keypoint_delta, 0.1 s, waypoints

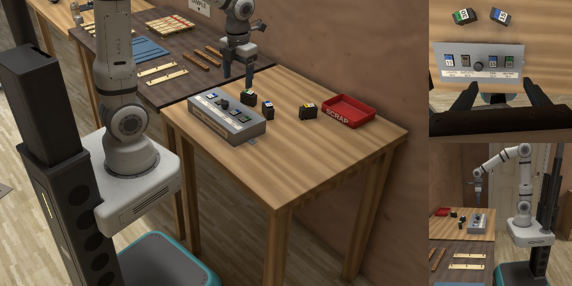R 53 600 1114, -1 100 -1, 67 0 -74, 81. Base. Camera 790, -2 60 80, 100 3 0

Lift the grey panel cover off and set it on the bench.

R476535529530500473468500526 B499500500
